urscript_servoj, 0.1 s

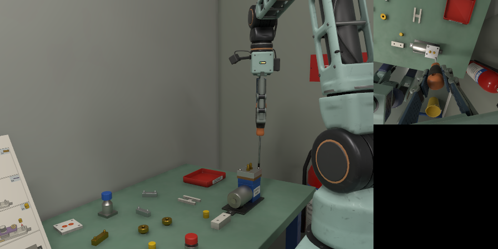R joints 33 10 -14 95 2 75 -75, 344 -313 267, 0 -1 -100, 47 -88 1, 30. Torso joints 375. Base. Camera -69 605 402, 59 -79 -16, -80 -60 -2
servoj([0.5675, 0.1715, -0.2453, 1.6520, 0.0397, 1.3168, -1.3114])
rq_move(199)
set_torso([0.375])
set_base([0.000, 0.000, 0.0000])

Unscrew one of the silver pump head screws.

servoj([0.6140, 0.1808, -0.1974, 1.6497, 0.0362, 1.3125, -1.8389])
rq_move(216)
